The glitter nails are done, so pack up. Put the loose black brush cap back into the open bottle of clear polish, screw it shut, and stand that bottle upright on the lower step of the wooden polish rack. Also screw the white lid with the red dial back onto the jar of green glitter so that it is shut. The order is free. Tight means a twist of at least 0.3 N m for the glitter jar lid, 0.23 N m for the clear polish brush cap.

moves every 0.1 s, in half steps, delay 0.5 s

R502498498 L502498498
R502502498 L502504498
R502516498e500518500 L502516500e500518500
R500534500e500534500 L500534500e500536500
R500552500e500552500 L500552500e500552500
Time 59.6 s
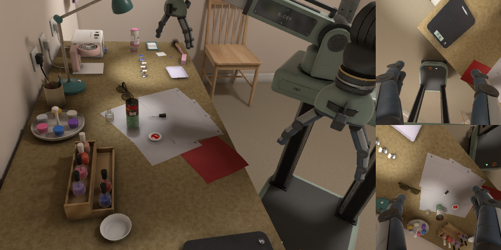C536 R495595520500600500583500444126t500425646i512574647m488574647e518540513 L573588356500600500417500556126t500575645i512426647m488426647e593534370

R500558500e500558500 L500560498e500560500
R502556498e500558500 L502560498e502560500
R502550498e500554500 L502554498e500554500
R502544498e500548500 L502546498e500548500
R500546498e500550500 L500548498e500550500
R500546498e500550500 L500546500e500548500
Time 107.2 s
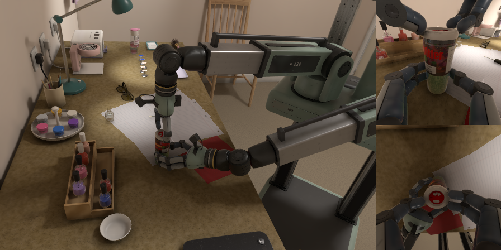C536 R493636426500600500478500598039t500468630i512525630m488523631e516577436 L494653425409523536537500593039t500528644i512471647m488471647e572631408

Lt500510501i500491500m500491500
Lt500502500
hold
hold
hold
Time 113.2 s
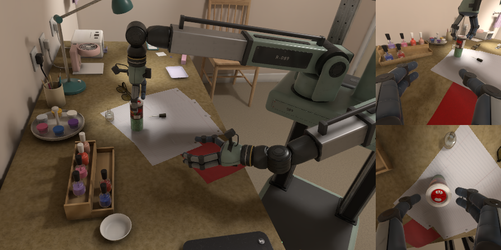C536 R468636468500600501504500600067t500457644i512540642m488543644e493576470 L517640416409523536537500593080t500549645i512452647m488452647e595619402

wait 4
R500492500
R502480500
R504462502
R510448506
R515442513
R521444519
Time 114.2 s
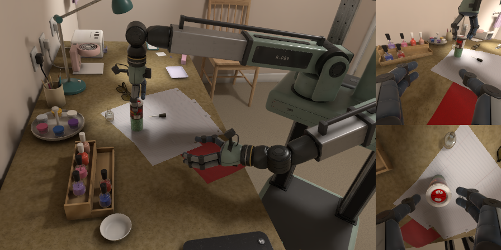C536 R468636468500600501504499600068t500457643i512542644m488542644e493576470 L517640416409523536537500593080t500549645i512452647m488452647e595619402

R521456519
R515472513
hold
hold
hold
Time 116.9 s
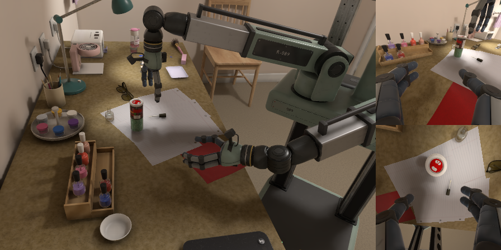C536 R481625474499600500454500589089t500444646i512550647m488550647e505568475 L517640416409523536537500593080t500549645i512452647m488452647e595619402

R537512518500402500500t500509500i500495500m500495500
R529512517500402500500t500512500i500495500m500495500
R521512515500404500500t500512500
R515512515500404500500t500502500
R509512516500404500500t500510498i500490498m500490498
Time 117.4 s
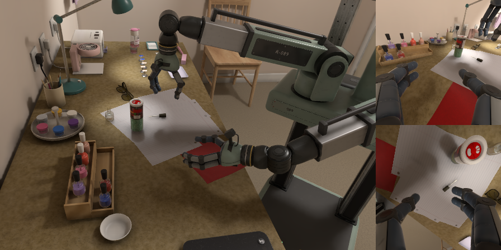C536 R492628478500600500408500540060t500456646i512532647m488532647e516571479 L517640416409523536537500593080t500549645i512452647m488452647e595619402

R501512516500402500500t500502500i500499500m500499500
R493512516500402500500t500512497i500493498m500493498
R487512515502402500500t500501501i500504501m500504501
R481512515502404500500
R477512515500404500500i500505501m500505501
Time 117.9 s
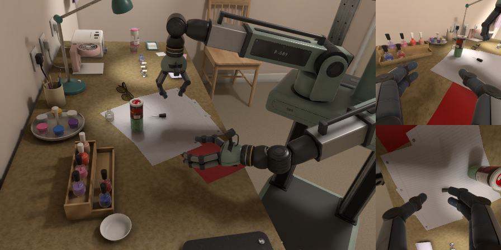C536 R497631482500600499404500472041t500468646i512526647m488526647e522573482 L517640416409523536537500593080t500549645i512452647m488452647e595619402

R475514515500404500500
R475516515500406500500t500499500
R477518515500412502500
R479520513500422502500
R484526509500434502500
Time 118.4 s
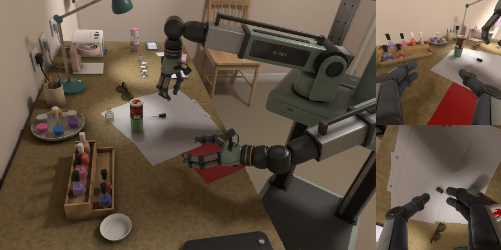C536 R495634485500600500444500417033t500474645i512524646m488524646e521576485 L517640416409523536537500593080t500549645i512452647m488452647e595619402

R488534508500448500500
R492540504500466500500
R496540502500482500500
R500530500
hold
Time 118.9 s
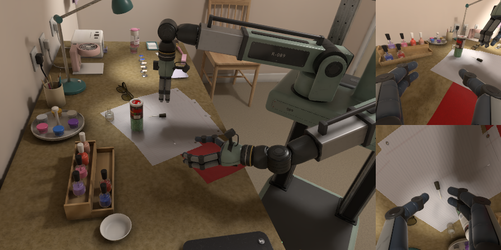C536 R490638488500600499498499400036t500473646i512526647m488526647e515579487 L517640416409523536537500593080t500549645i512452647m488452647e595619402

hold
R502500498
hold
hold
hold
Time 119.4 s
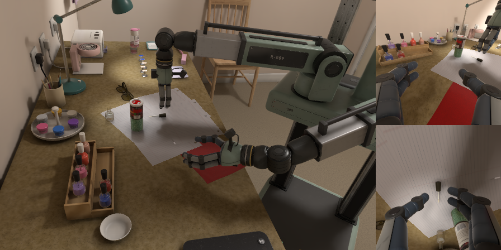C536 R489646489501600499523499403036t500473646i512526647m488526647e513585488 L517640416409523536537500593080t500549645i512452647m488452647e595619402

R502514498502504500500
R502532498502508500500
R502548496502508502500
R500554496
R502550498
R502542498500502500500
R502526500
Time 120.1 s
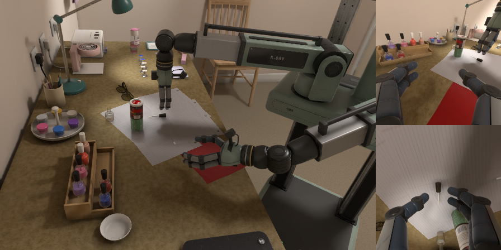C536 R489648489500600500522500402036t500473646i512526647m488526647e514586488 L517640416409523536537500593080t500549645i512452647m488452647e595619402

hold
hold
hold
hold
R502500498
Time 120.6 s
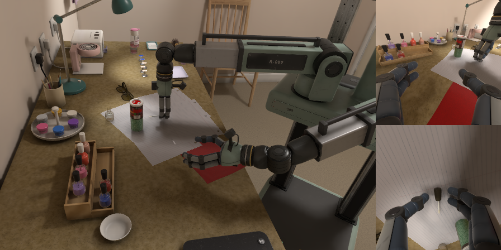C536 R489658489500600500519500402036t500473646i512526647m488526647e514595488 L517640416409523536537500593080t500549645i512452647m488452647e595619402

R500504498
R500510498
R500512498
R502512498
R500498500
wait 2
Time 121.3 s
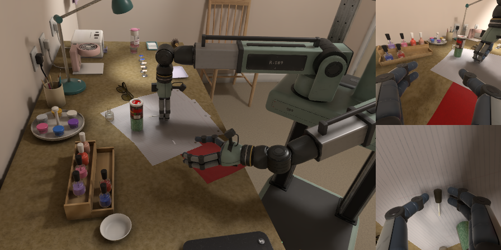C536 R489659489500600500518500402036t500473646i512526647m488526647e514596488 L517640416409523536537500593080t500549645i512452647m488452647e595619402

hold
R502498498
Ri500500501
Rt500505500i500496500m500495500
R502496498i500495500
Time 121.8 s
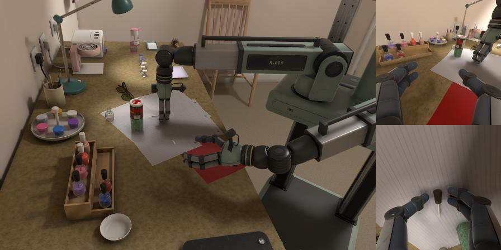C536 R489660489500600500518500402036t500473645i512526646m488526646e514597488 L517640416409523536537500593080t500549645i512452647m488452647e595620402

Rt500505500i500495500
Rt500505500i500495500m500495500
Rt500505500i500495500m500495500
Rt500505500i500495500
Rt500505500i500495500m500495500
Rt500505500i500495500m500495500
Rt500505500i500495500
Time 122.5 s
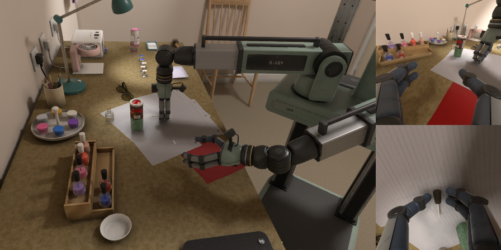C536 R489660489500600500518500402028t500477645i512522647m488522646e514597488 L517640416409523536537500593080t500549645i512452647m488452647e595619402

Rt500505500i500495500m500495500
Rt500503499i500498499m500498499
Rt500510496i500492497m500492497
Rt500517493i500487495m500487495
Rt500519491i500485494m500485494
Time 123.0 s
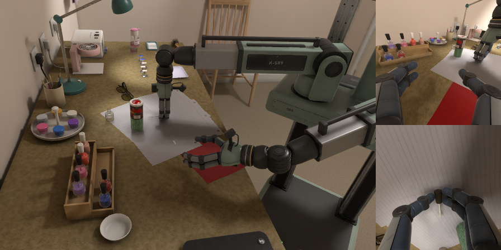C536 R489660489500600500518500402013t500485646i512515647m488515647e514597488 L517640416409523536537500593080t500549645i512452647m488452647e595619402

hold
hold
R500478500
R498456500498504502500
R486438499486520507500
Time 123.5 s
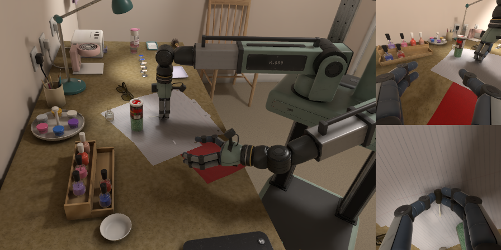C536 R489660489500600500518500402009t500487646i512514647m488513646e514597488 L517640416409523536537500593080t500549645i512452647m488452647e595619402

R472432499469542513500
R454436500451564514500
R444444502439578516500
R438454501431584511500
R436460501428584507500
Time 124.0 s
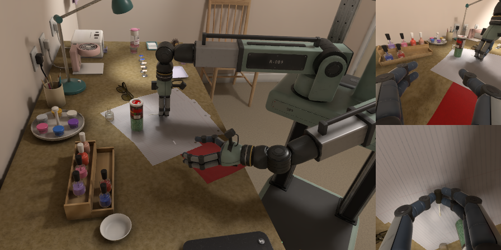C536 R489656489499600499517500402009t500487645i512514647m488513646e514595488 L517640416409523536537500593080t500549645i512452647m488452647e595619402

R436464501426582501500
R436466499422580497500
R438468497418578491500
R438468493416576487500
R438468487413572480500
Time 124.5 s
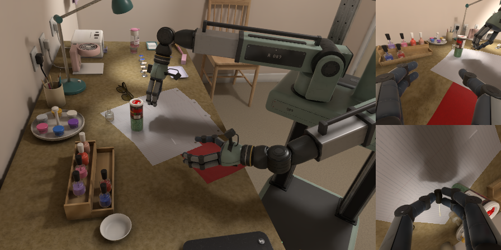C536 R478645488483593468473464411009t500487645i512514647m488513646e514588501 L517640416409523536537500593080t500549645i512452647m488452647e595619402

R439468483411566478500
R439468479409562474500
R441468480407558472500
R443470478407552468500
R445472476407546468500
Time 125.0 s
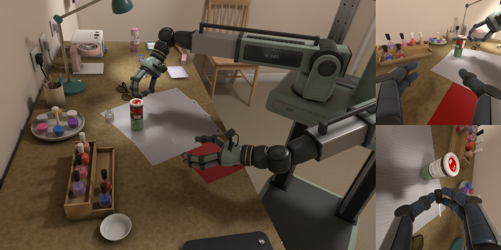C536 R464638486460567438433432470009t500487645i512514647m488513646e513594516 L517640416409523536537500593080t500549645i512452647m488452647e595619402

R449478478413538470500
R453486482421530473500
R460496488433524477500
R468508491447518480500
R480522493467512487500
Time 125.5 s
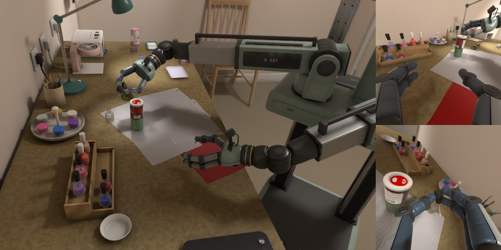C536 R451631482440532427423452542009t500487645i512514647m488513646e512606519 L517640416409523536537500593080t500549645i512452647m488452647e595619402

R490530496
R498524498
hold
R502502498500500502500
hold
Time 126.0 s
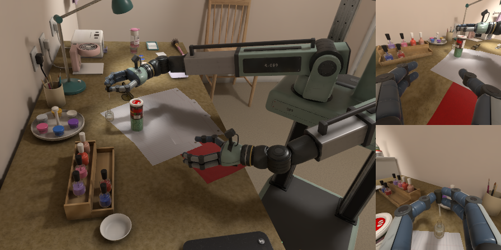C536 R442629479429508430429496570009t500487645i512514647m488513646e509617516 L517640416409523536537500593080t500549645i512452647m488452647e595619402

hold
hold
hold
R500500502498500500500
R500506504496500498500
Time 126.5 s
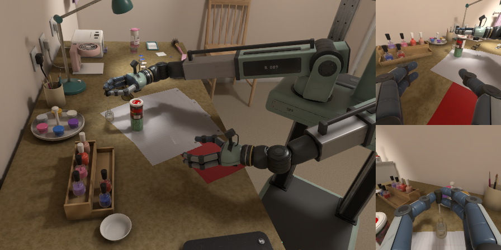C536 R441633479428506430430500572009t500487645i512514647m488513646e508622515 L517640416409523536537500593080t500549645i512452647m488452647e595619402

R500510504
R500510502
R502510500498500500500
R502510498
R502512498
R500512498
R500512498
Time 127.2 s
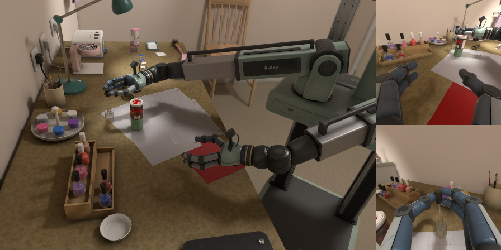C536 R441634479428505430430501572009t500487645i512514647m488513646e508624516 L517640416409523536537500593080t500549645i512452647m488452647e595619402

R502512498
R502512498
R502512500
R500514500
R502514500
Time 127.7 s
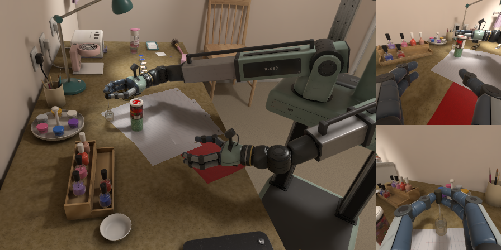C536 R441636480428504430430502572009t500487645i512514647m488513646e508626516 L517640416409523536537500593080t500549645i512452647m488452647e595619402

R502512498
R502512498
R500512498
R500512498
R500512498
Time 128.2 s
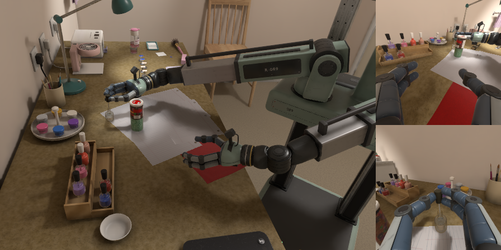C536 R441640480428504430430502572009t500487645i512514647m488513646e508629516 L517640416409523536537500593080t500549645i512452647m488452647e595619402

R502512498
R502512498
R502512500
R502512500
R502512500
